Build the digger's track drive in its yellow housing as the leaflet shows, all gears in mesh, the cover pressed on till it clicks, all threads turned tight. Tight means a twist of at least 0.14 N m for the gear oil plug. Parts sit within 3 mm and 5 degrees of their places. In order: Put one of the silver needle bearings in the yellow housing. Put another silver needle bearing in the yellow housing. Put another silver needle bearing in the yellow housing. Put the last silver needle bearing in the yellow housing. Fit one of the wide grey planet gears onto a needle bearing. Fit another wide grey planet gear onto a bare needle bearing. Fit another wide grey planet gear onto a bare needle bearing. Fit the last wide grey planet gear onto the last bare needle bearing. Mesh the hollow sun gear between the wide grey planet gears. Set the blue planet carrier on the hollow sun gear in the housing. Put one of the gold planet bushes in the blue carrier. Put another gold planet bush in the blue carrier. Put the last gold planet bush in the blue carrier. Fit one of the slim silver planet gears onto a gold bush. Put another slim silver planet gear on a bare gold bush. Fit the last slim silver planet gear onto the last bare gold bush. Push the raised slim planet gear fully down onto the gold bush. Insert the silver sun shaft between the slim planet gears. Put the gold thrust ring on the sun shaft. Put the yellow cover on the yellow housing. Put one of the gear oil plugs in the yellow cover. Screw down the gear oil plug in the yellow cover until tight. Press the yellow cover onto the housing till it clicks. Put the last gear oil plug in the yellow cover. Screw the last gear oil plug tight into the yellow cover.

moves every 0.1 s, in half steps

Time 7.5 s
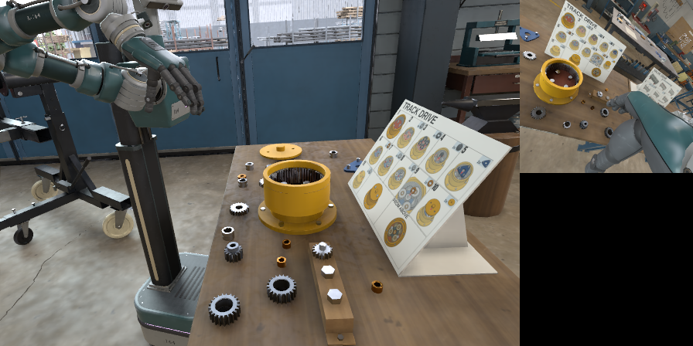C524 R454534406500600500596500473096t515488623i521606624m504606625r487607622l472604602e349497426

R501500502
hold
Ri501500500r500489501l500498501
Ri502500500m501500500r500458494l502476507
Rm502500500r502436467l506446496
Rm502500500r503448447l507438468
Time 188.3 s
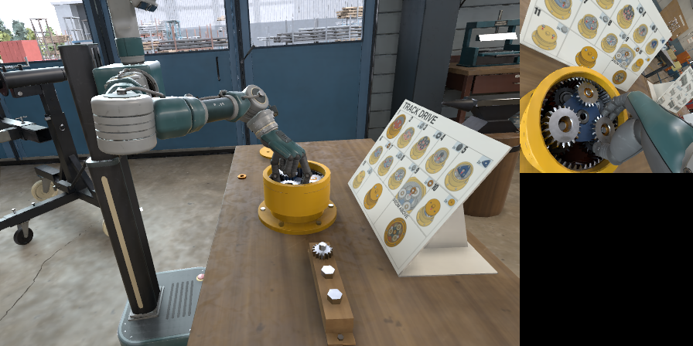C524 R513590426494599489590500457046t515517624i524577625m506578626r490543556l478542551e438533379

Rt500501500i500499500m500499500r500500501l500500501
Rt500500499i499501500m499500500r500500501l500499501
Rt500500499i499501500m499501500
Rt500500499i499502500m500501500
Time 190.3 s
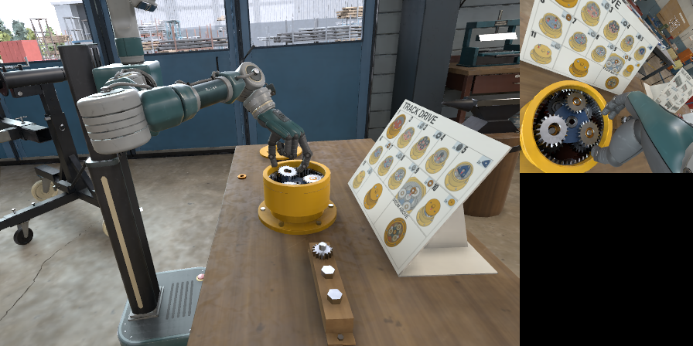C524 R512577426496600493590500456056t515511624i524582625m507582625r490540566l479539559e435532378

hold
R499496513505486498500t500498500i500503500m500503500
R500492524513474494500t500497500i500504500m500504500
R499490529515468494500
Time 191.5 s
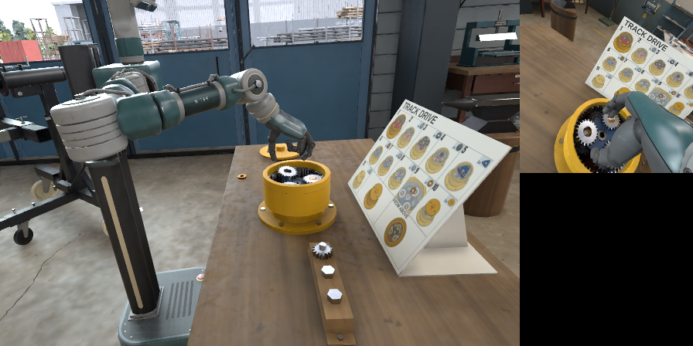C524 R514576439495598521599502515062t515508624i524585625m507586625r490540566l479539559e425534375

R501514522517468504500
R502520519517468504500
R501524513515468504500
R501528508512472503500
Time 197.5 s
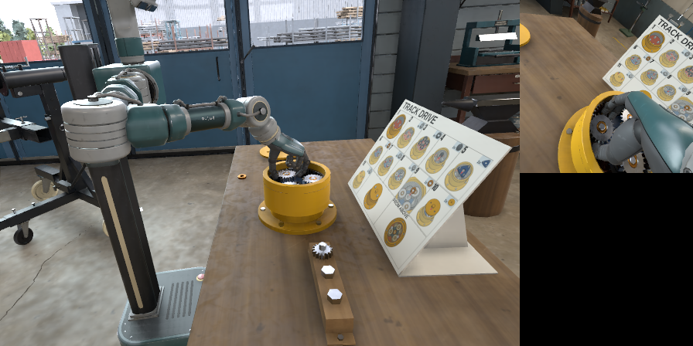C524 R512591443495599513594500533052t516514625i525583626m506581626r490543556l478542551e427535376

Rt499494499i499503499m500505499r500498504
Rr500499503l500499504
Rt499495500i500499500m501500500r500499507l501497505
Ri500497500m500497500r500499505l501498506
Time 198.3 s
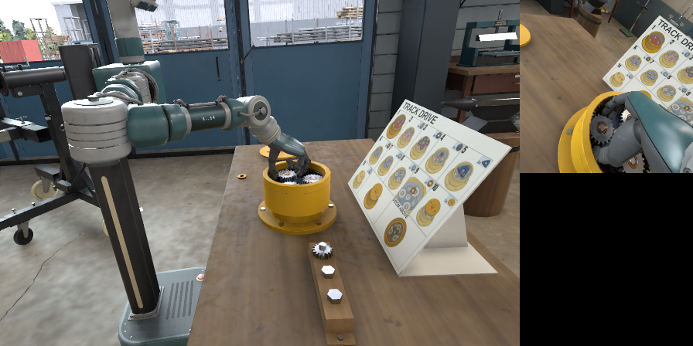C524 R512591443495599513594500533056t514511624i524583625m506582625r490541565l478539559e427535376

R496472502
R497448503t502498500
R497434503495500498500t501500500
R497436503489500496500t500502500
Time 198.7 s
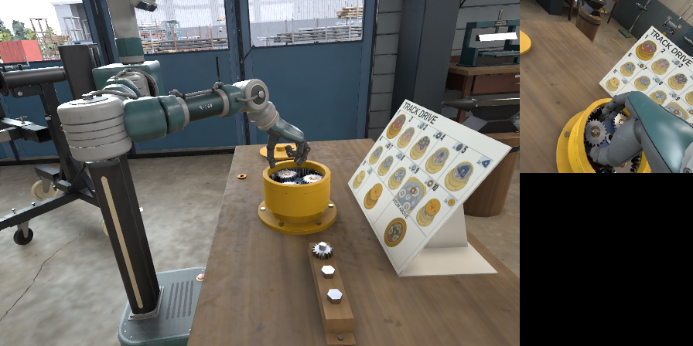C524 R512580443496599511594500533057t515510624i524582625m506582625r490541566l478539559e427534376

R497458503
R497484503496500500500
hold
hold
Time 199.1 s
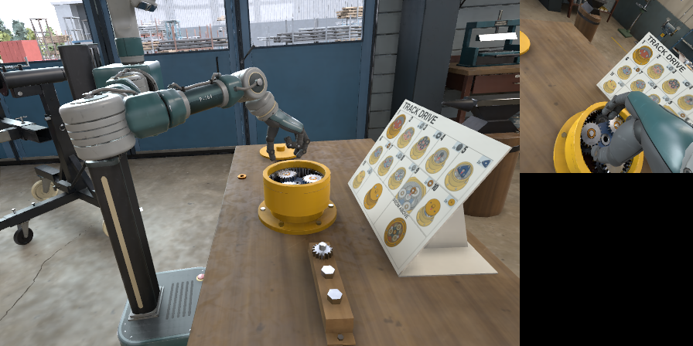C524 R512577443497600508594500533056t515511624i524582625m506582625r490541566l478539559e428533376

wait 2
Rt500499500i500501500m500499500
Rt500495501i498507502m499490497
Rt500486501i495515501m499471480
Rt500480499i494520499m500465461
Rt500482498i493516497m501474458
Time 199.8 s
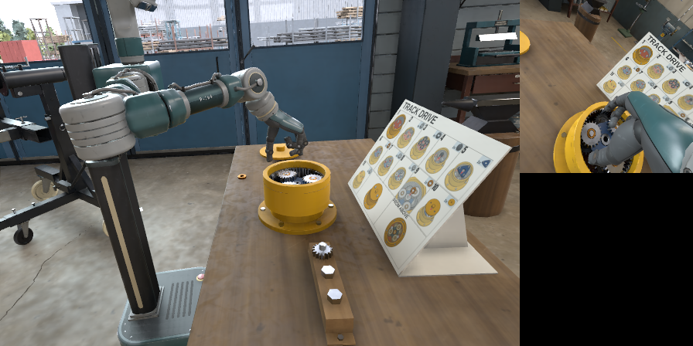C524 R512577443497600508594500533062t515498625i520597626m505554605r490541566l478539559e428533376

Rm501489473
hold
Rm500499494
Rm500500495
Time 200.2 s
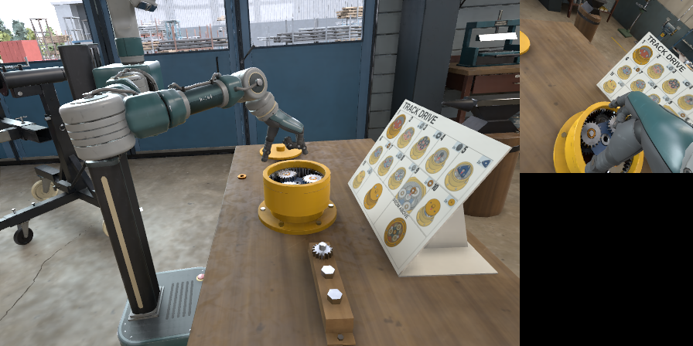C524 R512577443497600508594500533071t515488623i515606624m506543578r490541566l478539559e428533376

R500500489500502500500t500510502i500495502
R503502468499508498500t500515501i500489502
R507506442497518499500t500515499
R511510421497526499500t500511495i500488499
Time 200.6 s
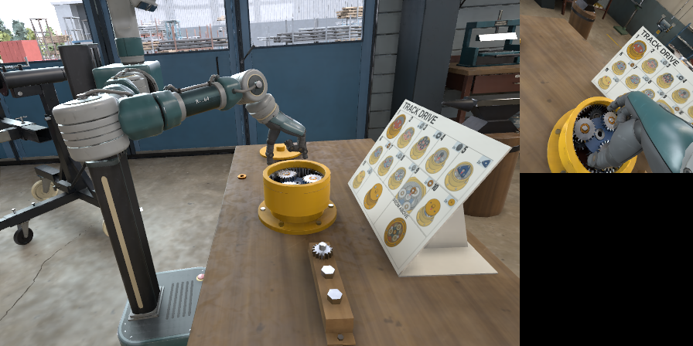C524 R513578437498600508596500527053t515502624i515596626m506543574r490541566l478539559e425534375

R512512407497532499500t500509488i500489492
R513514405497534499500t501511484i500489487
R514514407496536500500t501510487i501489484
R513516409496536500500t501510493i501490489
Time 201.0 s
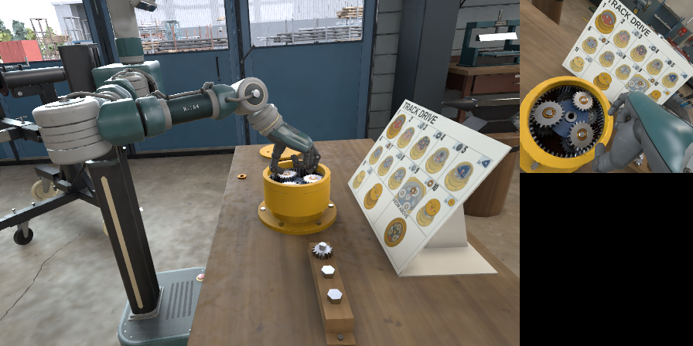C524 R517581417500600506600500503032t516515609i516581613m506543574r490541566l478539559e418534374

R512516412496536500500t500503498i501491495
R512518412496536500500t500505499i500497499
R513520411496538500500t500501499
R515524408494538501500t500507498i501493497m500500499r500500499l501500499
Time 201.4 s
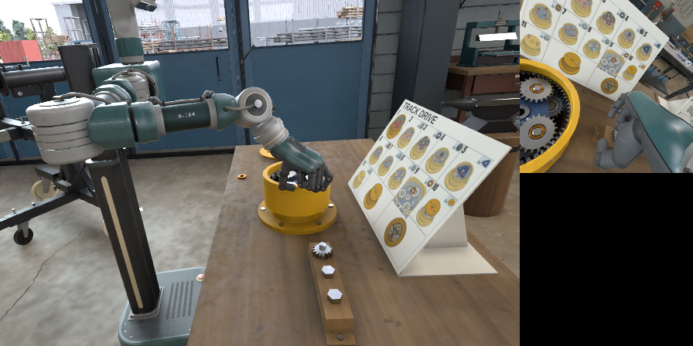C524 R520585397501600504597500477022t516521607i516574608m506543574r490541566l478539559e416534374

R513528411495536502500t500499500i500498500m500501500r500500501l501500500
R512536414496532502500t500503499i501495498r499500500
R510540428496528500500t500499501i499502501m500500501r500500501l500500501
R506540449496522500500i500501501
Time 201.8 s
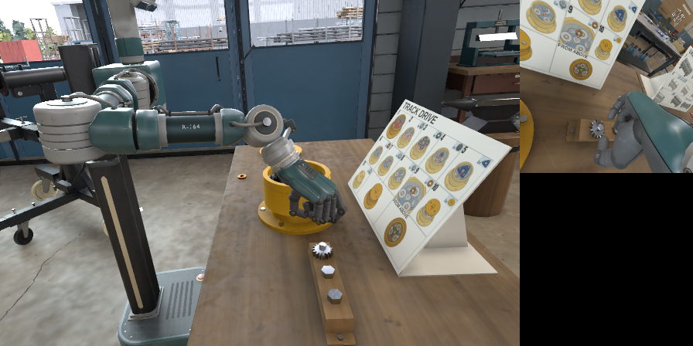C524 R523593379500600501589500455018t516524606i517569606m506544574r490540566l479539559e418534374

R502530475497514499500
R500514491
R498502501
hold
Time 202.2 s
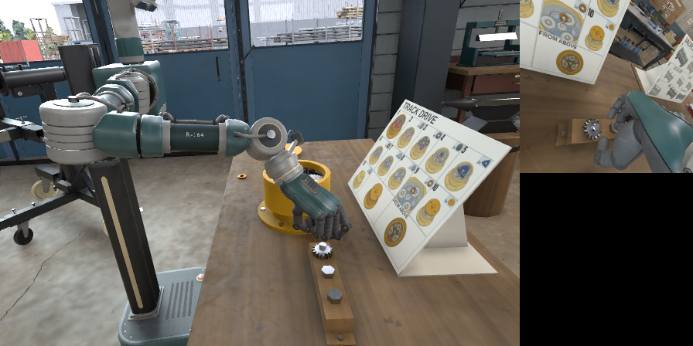C524 R523597375500600500586500450020t516523607i517571608m506543574r490540566l479539560e420534374

hold
hold
hold
R499498503
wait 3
R502510504t500502499i500498499
R506522504t501507498i501493497m500500498r500500498l500500498
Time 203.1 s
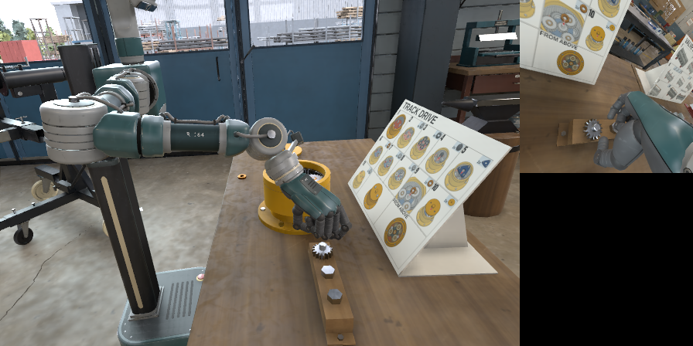C524 R524597376500600500586500450019t516523606i517571608m506543574r490540566l479539560e420534374

R509532505t500502499i500497499m500500499r500500499l500500499
R506532504t501507498i501493498m500500498r500500498l500500498
R502528504t500498501i499503502m500500501r500500501l500500501
R499522503
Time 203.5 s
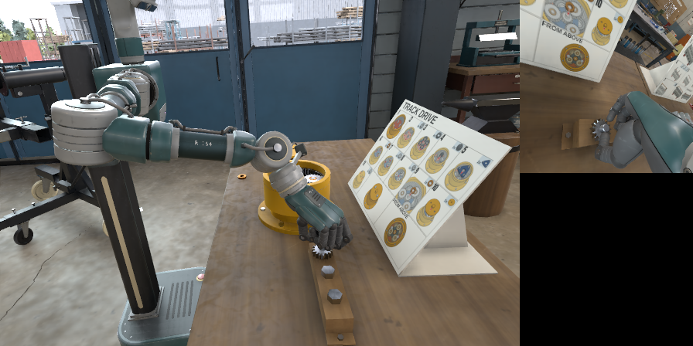C524 R525604376500600500587500450010t517529605i518565606m506543573r490540565l479539558e423535375

hold
R496502502
Ri500501500
Rt501505500i501495500
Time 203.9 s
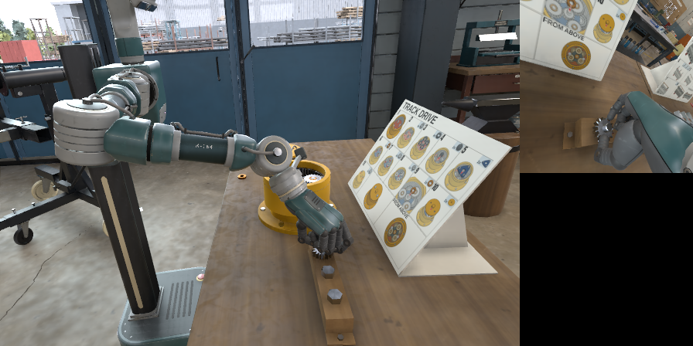C524 R525606377500600500587500450016t517525606i517569608m506543574r490540566l478539559e423535375

hold
hold
Rt500502500i500501500
hold
Rt500501500
